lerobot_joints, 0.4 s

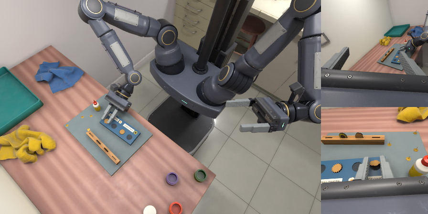R joints 25 54 34 131 14 -64 127, 517 -131 44, 88 10 -47, 11 -99 0, 23. L joints 27 -18 -27 124 63 88 32, 312 292 349, 70 -72 -7, -67 -61 -44, 110. Torso joints 484. Base. Camera 681 280 841, -41 -30 -86, -66 75 5
{"right_j1.pos": 25.5, "right_j2.pos": 53.7, "right_j3.pos": 33.9, "right_j4.pos": 130.6, "right_j5.pos": 14.1, "right_j6.pos": -64.4, "right_j7.pos": 127.2, "right_grip.pos": 21, "left_j1.pos": 27.1, "left_j2.pos": -17.9, "left_j3.pos": -27.2, "left_j4.pos": 123.8, "left_j5.pos": 63.2, "left_j6.pos": 87.8, "left_j7.pos": 31.6, "left_grip.pos": 100, "t1.pos": 483.8, "forward.pos": 0.0, "left.pos": 0.0, "turn_left.pos": 0.0}

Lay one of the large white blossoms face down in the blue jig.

{"right_j1.pos": 25.4, "right_j2.pos": 53.4, "right_j3.pos": 33.9, "right_j4.pos": 130.5, "right_j5.pos": 14.5, "right_j6.pos": -64.2, "right_j7.pos": 127.1, "right_grip.pos": 35, "left_j1.pos": 27.1, "left_j2.pos": -17.9, "left_j3.pos": -27.2, "left_j4.pos": 123.8, "left_j5.pos": 63.2, "left_j6.pos": 87.8, "left_j7.pos": 31.6, "left_grip.pos": 100, "t1.pos": 483.8, "forward.pos": -0.2, "left.pos": -0.2, "turn_left.pos": 0.0}
